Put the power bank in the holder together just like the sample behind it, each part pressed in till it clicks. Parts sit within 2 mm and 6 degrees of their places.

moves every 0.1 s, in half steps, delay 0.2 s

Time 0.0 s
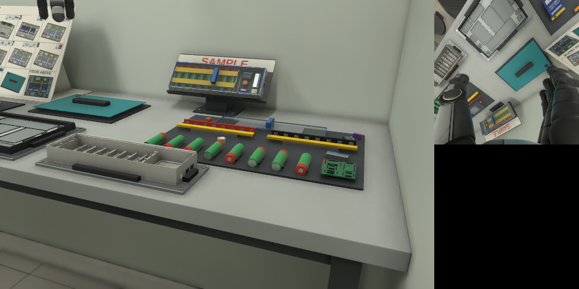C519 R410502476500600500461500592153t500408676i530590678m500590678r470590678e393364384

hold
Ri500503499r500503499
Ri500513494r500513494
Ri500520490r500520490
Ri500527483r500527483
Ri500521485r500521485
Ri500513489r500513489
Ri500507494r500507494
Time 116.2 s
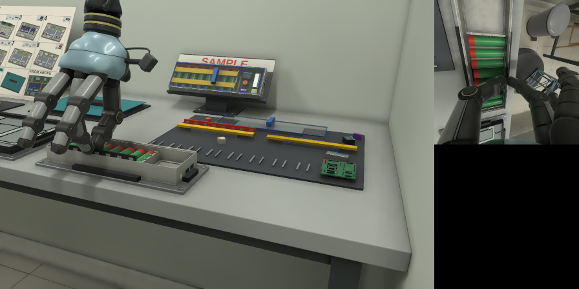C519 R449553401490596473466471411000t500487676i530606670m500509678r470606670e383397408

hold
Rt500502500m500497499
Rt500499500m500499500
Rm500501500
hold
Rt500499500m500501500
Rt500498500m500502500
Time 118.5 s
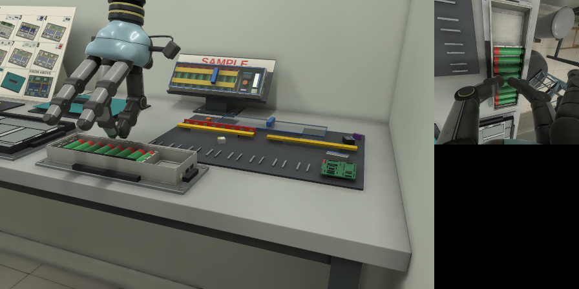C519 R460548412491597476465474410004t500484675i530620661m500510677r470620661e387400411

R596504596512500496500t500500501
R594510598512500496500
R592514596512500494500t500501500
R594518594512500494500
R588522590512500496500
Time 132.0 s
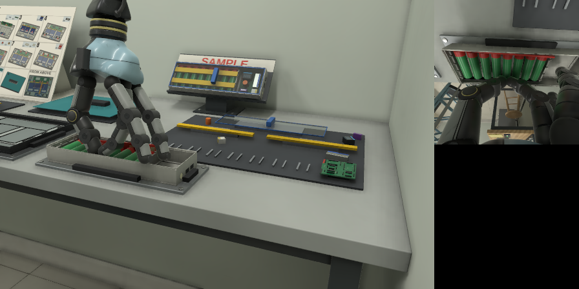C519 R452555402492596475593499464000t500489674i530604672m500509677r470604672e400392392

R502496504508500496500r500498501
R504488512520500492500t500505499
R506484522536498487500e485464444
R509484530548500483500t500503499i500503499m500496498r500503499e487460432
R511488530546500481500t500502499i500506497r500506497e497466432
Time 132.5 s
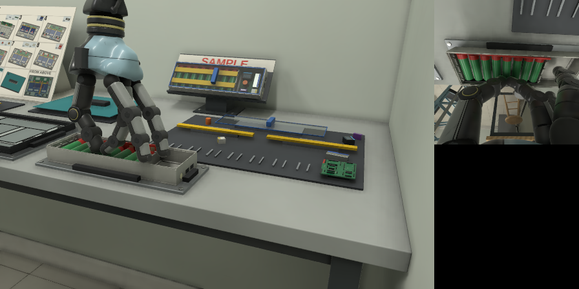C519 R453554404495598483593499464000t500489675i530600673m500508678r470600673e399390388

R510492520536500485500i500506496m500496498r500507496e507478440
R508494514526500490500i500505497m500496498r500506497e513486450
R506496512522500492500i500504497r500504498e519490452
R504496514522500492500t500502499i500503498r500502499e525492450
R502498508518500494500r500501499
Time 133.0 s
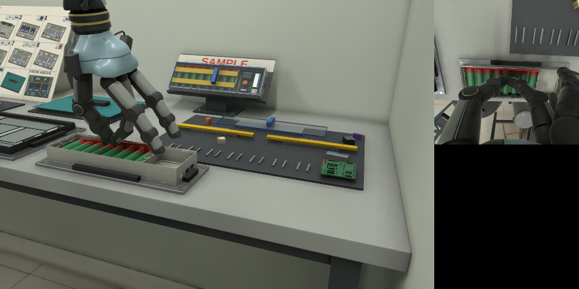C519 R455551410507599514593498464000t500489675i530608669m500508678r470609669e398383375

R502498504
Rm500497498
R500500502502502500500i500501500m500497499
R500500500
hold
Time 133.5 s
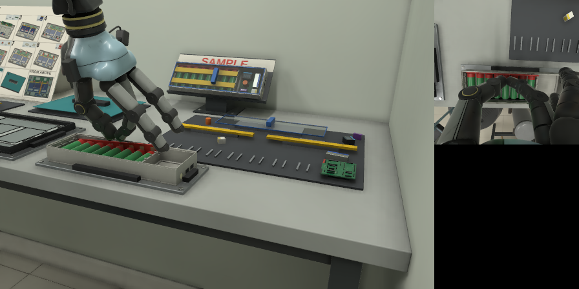C519 R456551412511597523593498464000t500489675i530609668m500508678r470610668e402382367

hold
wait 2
R502506502500498500500
R502512502
R504514502500498500500
R502512502
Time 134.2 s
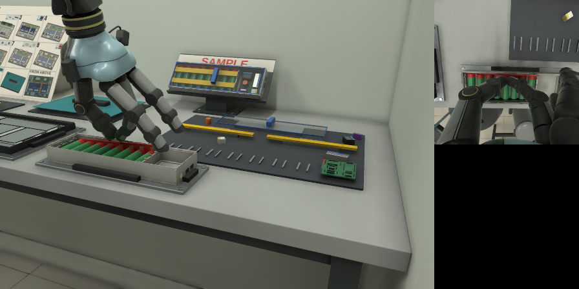C519 R456551412511597523593498464000t500489675i530610668m500509678r470610668e403382366

R500508502
Rt500501499
Rt500504499i500498501m500494498r500498501
Ri500496502r500495503
Ri500495503r500494504
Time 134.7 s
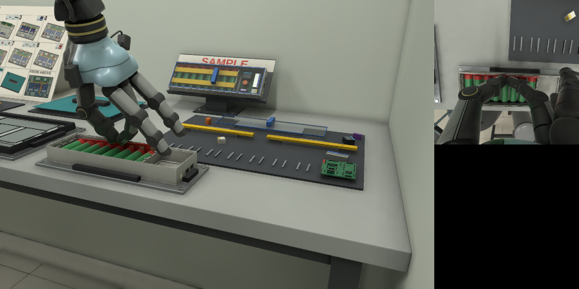C519 R457553412511597524593498464000t500488675i530610668m500508677r470610668e405383366

R498502500i500494503m500493498r500494504
R498496500i500494503r500495503
R498490498t500505498
R498484498
R498486496i500498501r500498500
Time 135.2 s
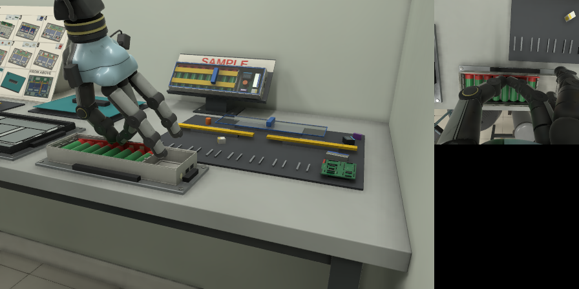C519 R456552412511597523593498464000t500489675i530602672m500508678r470602673e404383366

R500492498
hold
hold
Rt500503499i500501500m500496498r500501500
Rt500502499i500505498r500505498
Ri500507497r500507497
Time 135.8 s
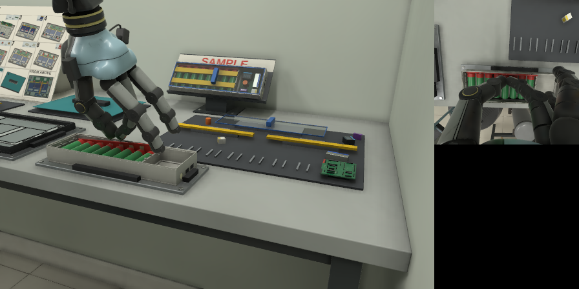C519 R456550412511597523593498464000t500489675i530600673m500508678r470600673e402382366

Ri500506496r500507496
Ri500504497r500505497
R504500498i500503498m500496498
R524498490t500502499r500502499
R550498481
R579500470m500497499r500501499
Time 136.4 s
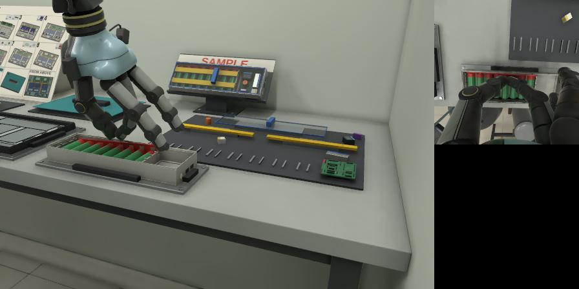C519 R456550412511597523593498464000t500489675i530609669m500508678r470608669e402382366

R595502464
R587504466i500501499
R564504475
R532504487
hold
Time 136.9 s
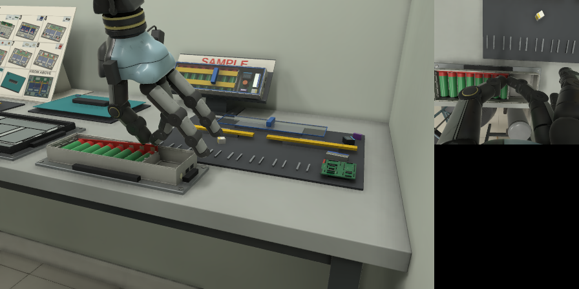C519 R474550405510597523593499464000t500489675i530610668m500509678r470610668e411385364

hold
R500500500
hold
hold
hold
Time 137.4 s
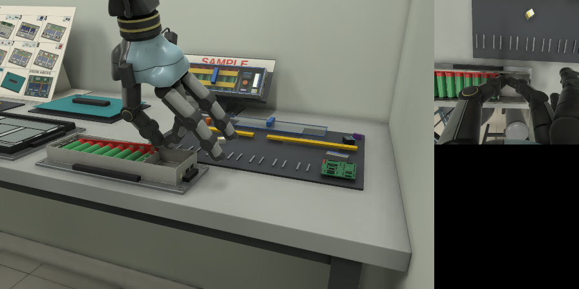C519 R478551404511597523593498464000t500489675i530611668m500509678r470610668e413386364

R498504502502502502500
R498510504
R496508504t500501499
R492504504
R486498506
R480500508
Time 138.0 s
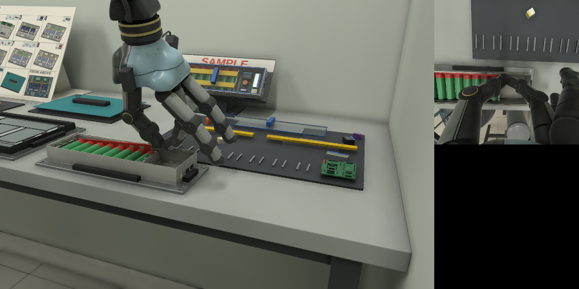C519 R478552404510597524593499464000t500489675i530611668m500509678r470610668e415387364

R466500515
R452500519
R444500521t500502499
R444500521
R444500521
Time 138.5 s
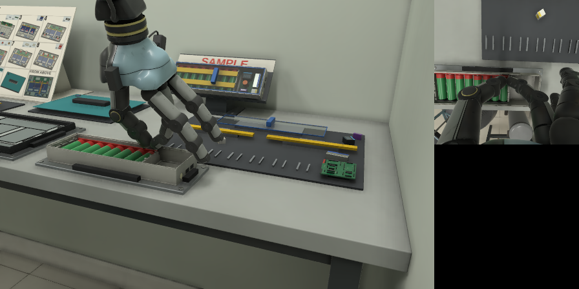C519 R473552406510596524593499464000t500488675i530611668m500508678r470610668e412386364

R446500519
R458504517
R472508511
R488508506
hold
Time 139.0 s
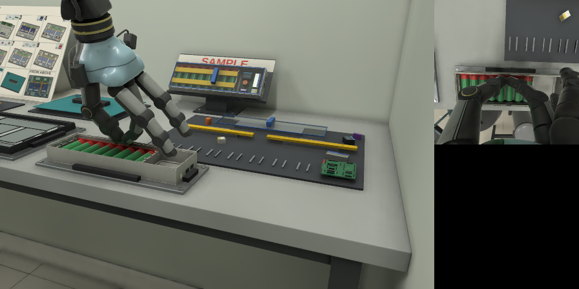C519 R458553412510596524593499464000t500488675i530611668m500508678r470610668e406383365

hold
hold
R500504500
R500510500
R500514500
R500514500t500503499m500495498
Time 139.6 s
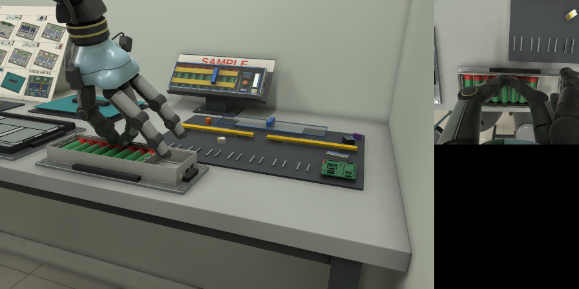C519 R457554412510597524593499464000t500488675i530611668m500508678r470610668e407384366

R500516500t500504499i500496503m500493497r500497502
R500514500500500500500i500493504r500494504
Rt500504500i500492505r500493504
Rt500505500i500494503m500493498r500494504
Ri500496502r500496502
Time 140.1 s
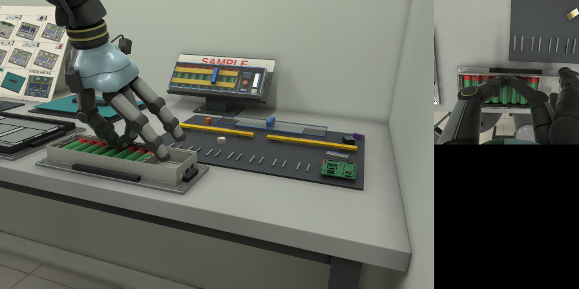C519 R457555412510596525593499464000t500489674i530607670m500508677r470608669e408384365

R502502500t500503500i500501500m500494498r500499500
R502484500t500498500i500511494m500499499r500510494
R520466500496484500500t500494501i500516490m500505500r500516490
R550454495492454500500t500493500i500516489m500507500r500516489
R584462490488424502500t500494500i500512490r500514489e522512510
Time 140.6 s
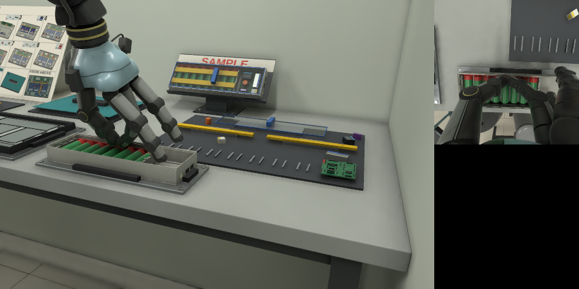C519 R457554412510596525593500464000t500489675i530606671m500509678r470604671e407384365

R608478486484404502500t500496500i500508493e558530513
R616488486484394500500e576542515
R620492486484390496500
R618494486486390494500
R618498486488390492500
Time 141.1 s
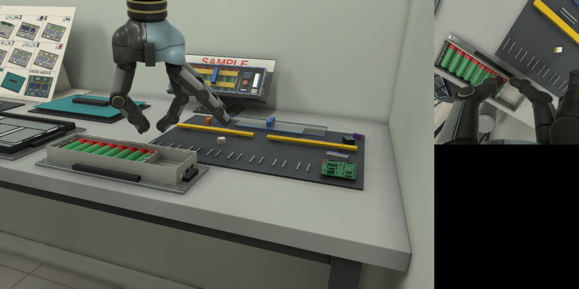C519 R476546410496598517596499528011t500482676i530624658m500516678r470624657e414388367

R616502486492392490500
R612504486496394490500
R608506486498396492500
R604510486498400492500
R602512488500402492500
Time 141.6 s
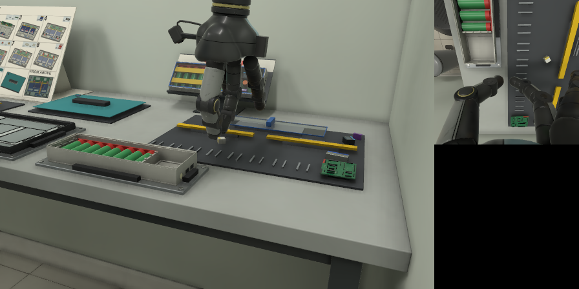C519 R505545407493600502533500595011t500482676i530624657m500516678r470624657e433400366

R598514488502406494500
R598514486502408496500
R596518486502410498500
R594516488502410496500e557562471
R588518488502416496500
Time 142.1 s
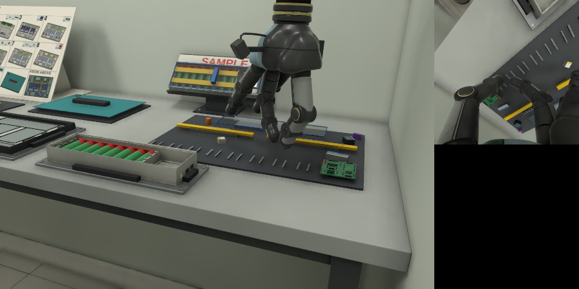C519 R531548403498600498450500587011t500482676i530624657m500516678r470624657e449413358

R572522491502430498500
R550524493502450498500
R526516496
R508504500500492498500
R500498500500500498500
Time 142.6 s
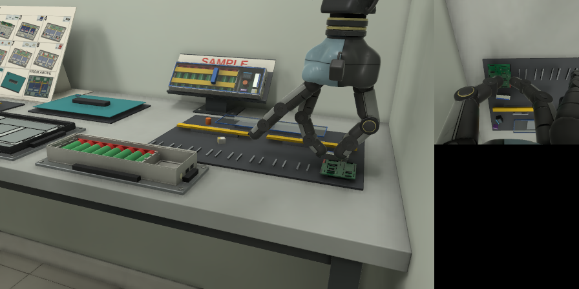C519 R551553401499600499408500538011t500482676i530624657m500516678r470624657e462429351

hold
hold
hold
hold
R502512500
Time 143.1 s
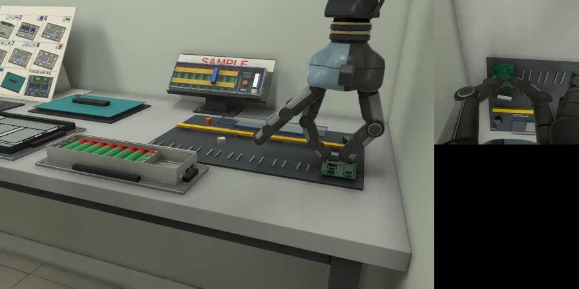C519 R552554401501600499406501535011t500482676i530624657m500516678r470624657e463429351

R504522500502502502500
R504520500
hold
hold
R500502500
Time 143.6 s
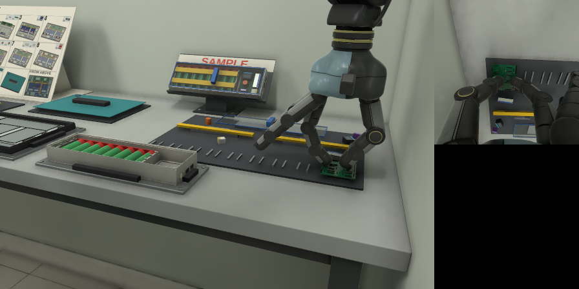C519 R552557401500600500407500536011t500482675i530624657m500516678r470624657e464432351

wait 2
Rt500503500m500497500
Rt500504500m500495500
hold
Rt500504501m500494500
Rt500499500m500494499
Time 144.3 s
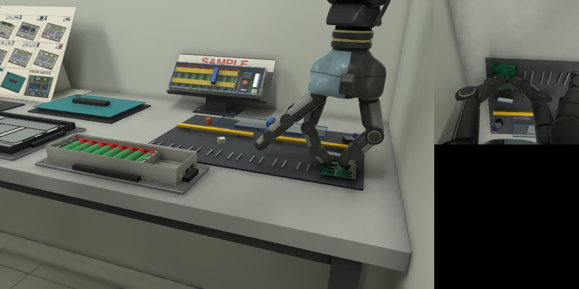C519 R552557401500600500407500536007t500484675i530624657m500514678r470624657e464432351

Rm500493499
Rt500503499i500499501m500495498r500499501
Ri500495504r500495504
Rt500505499i500493506r500494505
Ri500492506r500494505
Ri500494505r500495504
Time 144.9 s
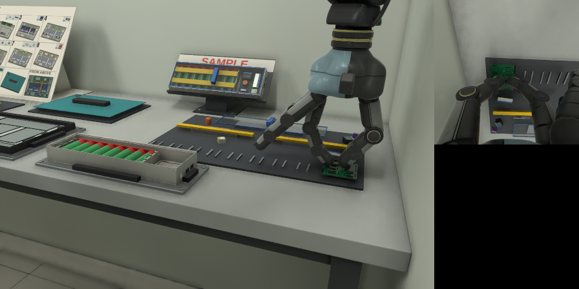C519 R552557401500600500407500536005t500484676i530623658m500512679r470623658e464432351

Ri500496503r500495504
hold
R500502500
R500496500
R496488500
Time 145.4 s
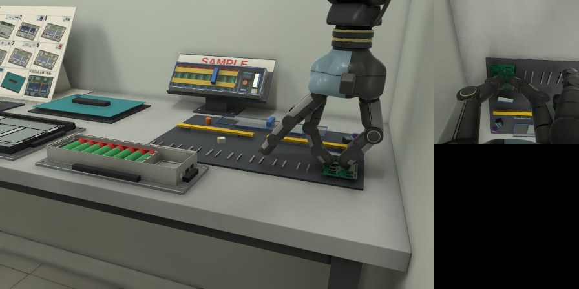C519 R552557401500600500407500536005t500484676i530614665m500512679r470614665e464431351

R480480498
R458476499
R424474497502500502500
R396472496502500504500
R378472494502500504500
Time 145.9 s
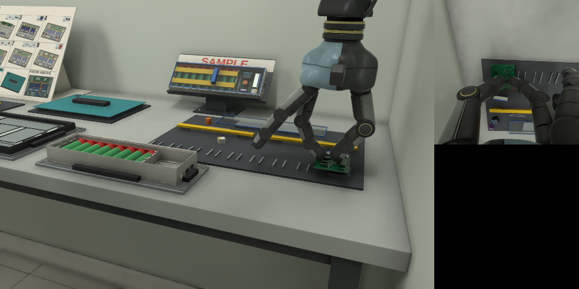C519 R547553401500600500407500536005t500484676i530614666m500512679r470614665e461427350

R372476496500500506500i500499501r500499501
R370482498500500506500
R370486496502500508500
R368490497
R370494494502500508500
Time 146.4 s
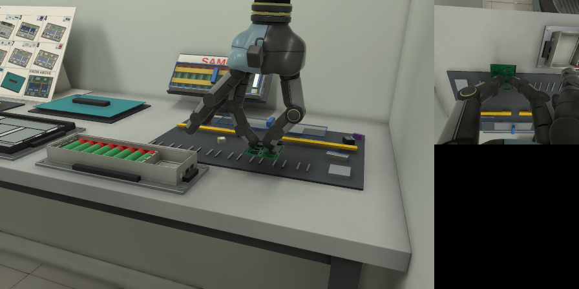C519 R516548400497600501407497536005t500484676i530613666m500512679r470613666e447407346

R370500498
R378504496500500506500
R406510496500500506500
R438514499
R472512499
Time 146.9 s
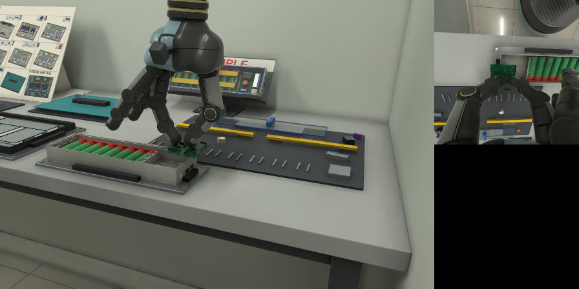C519 R485547398494600503407493536005t500484676i530613666m500512679r470613666e431394344

R490506500
hold
hold
hold
hold
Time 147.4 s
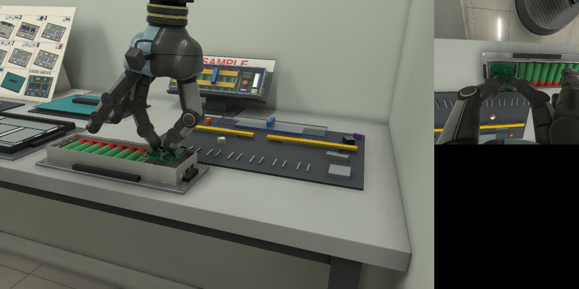C519 R479549398492600503407492536005t500484676i530613666m500512679r470613666e429392344

R500510500502500502500
R500518500
R500524498502498502500
R500524500
R500524500
R500522500e510510512
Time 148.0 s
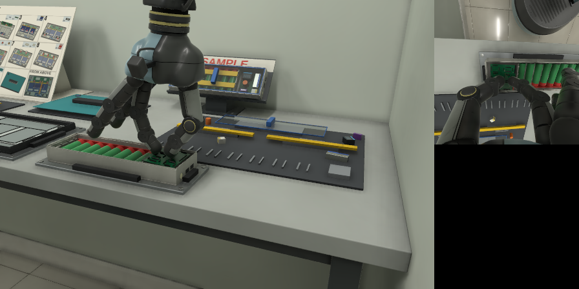C519 R479552398491600504407490536005t500484676i530613666m500512679r470613666e432394343

R500514500
hold
hold
hold
hold
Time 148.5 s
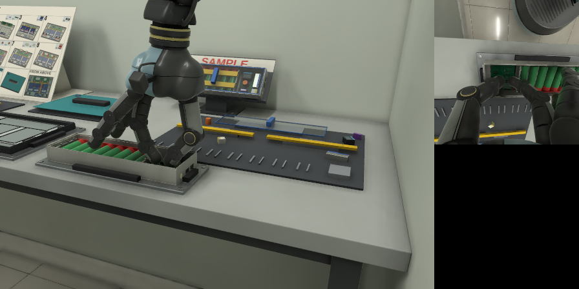C519 R479556398491599504407490535005t500484676i530613666m500513679r470613666e434396345

hold
hold
R500498498500502500500
hold
R502500498
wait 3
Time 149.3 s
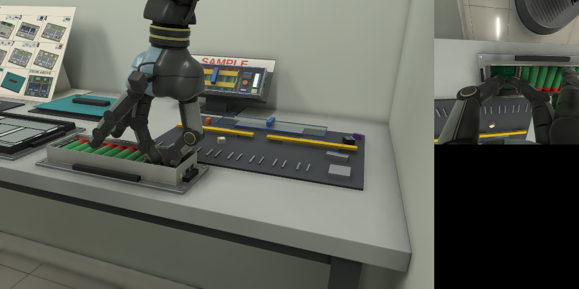C519 R479556398491600504407490536005t500485676i530613666m500513679r470613666e434396345

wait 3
Ri500501499r500501499
Rt500501499i500505496m500498498r500505496
Rt500500499i500510492m500500499r500510492
Rt500499499i500510492m500501499r500510492
Rt500499500i500507494r500507494
hold
hold
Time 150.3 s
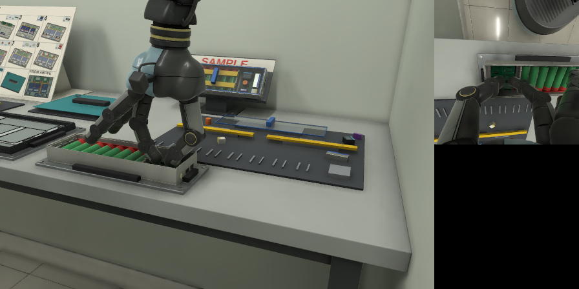C519 R479556398491599504407490536006t500484676i530623659m500513678r470623659e434396345

hold
R504498498496500498500t500503500m500497500
R508498498496498496500t500505500m500496500
R506504500t500505500m500496500
R502512500t500505500m500496500
R500518500t500501499m500498499
